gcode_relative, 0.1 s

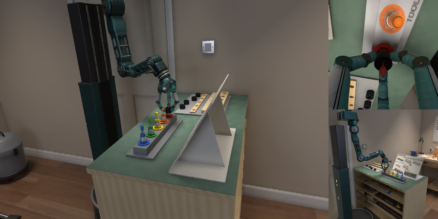R 440 -137 948, 0 0 -100, -97 23 0, 30, tips 0 -23 152, 20 12 152, -20 12 152. Base. Camera 905 -1141 1332, -41 85 -33, 91 42 -7

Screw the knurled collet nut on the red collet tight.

G91 G1 X0.0 Y0.0 Z0.7 A0.0 B0.0 C1.0 S31.1
M100 (thumb) 0.0 -1.1 0.2
